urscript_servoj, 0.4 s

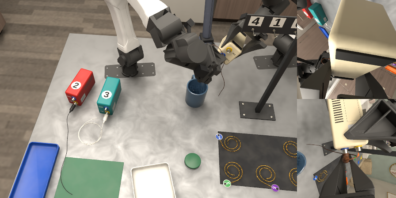R joints 34 -17 122 31 43 52, 219 -14 214, -2 87 -49, -3 49 87, 13. L joints 64 -31 122 37 95 39, 182 21 211, 43 -67 -60, 51 73 -45, 50. Camera 785 -270 850, -57 3 -82, 7 100 -1
servoj([0.5919, -0.2901, 2.1271, 0.5363, 0.7475, 0.9008]) # right
rq_move(212) # right
servoj([1.1197, -0.5445, 2.1276, 0.6380, 1.6644, 0.6731]) # left
rq_move(86) # left

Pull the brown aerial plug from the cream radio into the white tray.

servoj([0.5797, -0.2799, 2.1201, 0.5344, 0.7541, 0.8819]) # right
rq_move(229) # right
servoj([1.1212, -0.5447, 2.1271, 0.6642, 1.6575, 0.6740]) # left
rq_move(103) # left
